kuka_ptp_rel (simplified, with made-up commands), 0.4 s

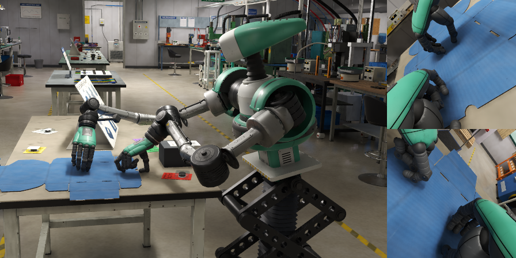R joints 72 20 -34 60 74 -85 -70, 656 -114 17, 16 1 -99, 3 100 2, 26, tips 13 27 123, 20 67 124, 4 69 125, -12 71 122, -28 73 109. L joints 71 15 -73 107 20 -96 74, 503 -62 -2, 7 0 -100, -100 3 -7, 29, tips 16 -17 107, 16 -77 107, 6 -44 74, -10 -40 66, -22 -39 60. Torso joints 156. Base. Camera 705 1524 494, -25 -95 -20, -97 25 3

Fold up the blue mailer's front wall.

R: PTP_REL {A1 -0.08, A2 0.08, A3 0.01, A4 0.25, A5 0.00, A6 -0.02, A7 0.12}
R: GRIP(22.9)
L: PTP_REL {A1 0.03, A2 -0.13, A3 0.03, A4 -0.33, A5 -0.04, A6 0.18, A7 -0.10}
L: GRIP(28.6)
